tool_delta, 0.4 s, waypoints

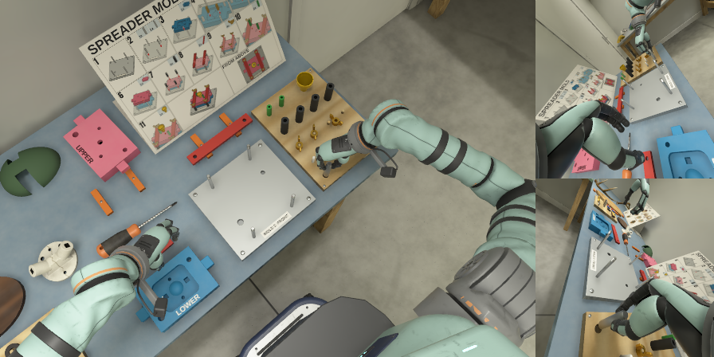R 130 895 357, -2 100 0, -100 -2 1, 3, tips 12 27 104, 16 47 106, 6 37 54. L -194 812 152, 0 100 0, -33 0 -95, 42, tips 13 -12 104, 18 -66 105, 4 -67 105. Base. Camera 959, 0 94 34, 100 0 0

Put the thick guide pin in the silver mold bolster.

R538567469500500500498t504515495i500485494m500501498 L500500500500500500501t500500500i500500500m500500500 B500500500
